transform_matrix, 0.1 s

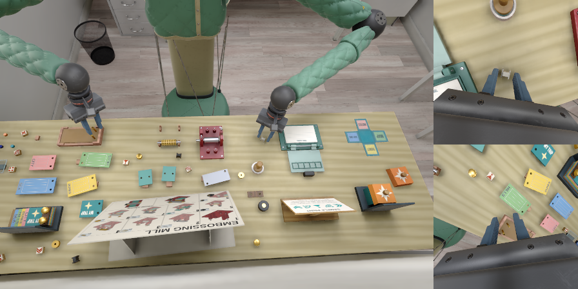R 587 -341 950, 29 -6 -95, 71 -66 26, 31. L 582 314 828, 27 -16 -95, -51 -86 0, 32. Base. Camera 1026 57 1722, -42 5 -91, 5 100 4
right matrix: 0.645 0.705 0.295 0.587 0.749 -0.660 -0.058 -0.341 0.154 0.258 -0.954 0.950; gripper: 0.031
left matrix: 0.815 -0.514 0.266 0.582 -0.489 -0.858 -0.157 0.314 0.309 -0.002 -0.951 0.828; gripper: 0.032
base: 0.000 0.000 0.000

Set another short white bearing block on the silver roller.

right matrix: 0.645 0.705 0.295 0.587 0.749 -0.661 -0.056 -0.341 0.155 0.257 -0.954 0.950
left matrix: 0.816 -0.514 0.265 0.583 -0.489 -0.858 -0.158 0.314 0.308 -0.001 -0.951 0.823
